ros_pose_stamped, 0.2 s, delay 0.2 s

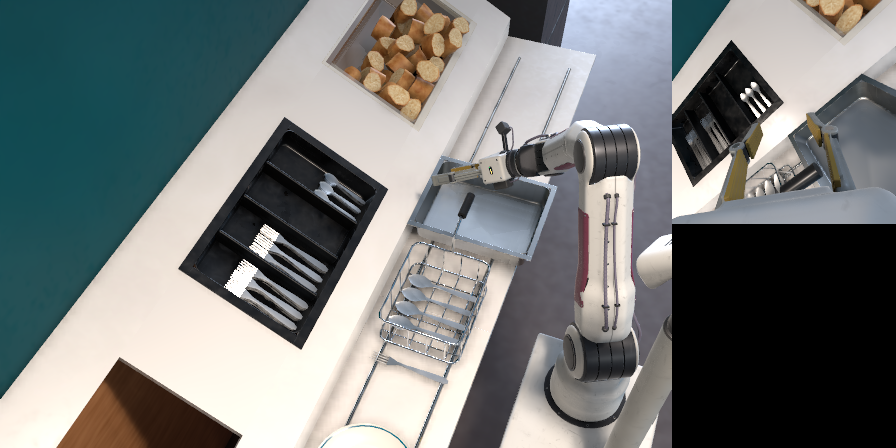R 460 -378 223, 83 0 -55, -29 -85 -43, 76. Camera 89 902 1643, 31 -56 -77, -91 -41 -6
pose: {position: {x: 0.4603, y: -0.3781, z: 0.2230}, orientation: {x: -0.847, y: 0.240, z: -0.457, w: 0.127}}
gripper: {position: 0.0764}

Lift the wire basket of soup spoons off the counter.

pose: {position: {x: 0.4240, y: -0.4044, z: 0.2062}, orientation: {x: -0.813, y: 0.272, z: -0.427, w: 0.286}}
